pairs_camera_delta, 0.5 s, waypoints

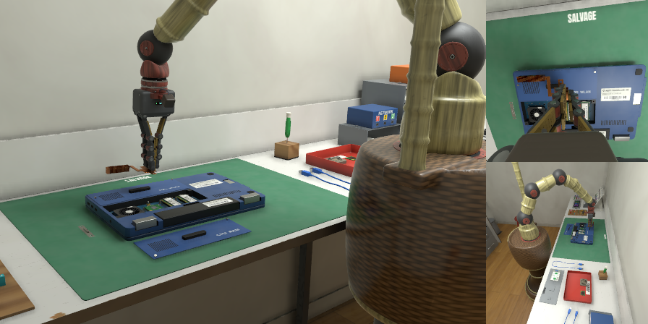R -225 -2 1265, -7 96 27, 81 -10 58, 3. Base. Camera 448, 2 -96 -27

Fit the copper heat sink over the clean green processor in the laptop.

position x=+26 y=+54 z=-83 rotation rx=+0.2 ry=+0.6 rz=-3.0 grip=-3 | base forward=+0 left=+0 turn_left=+0.0
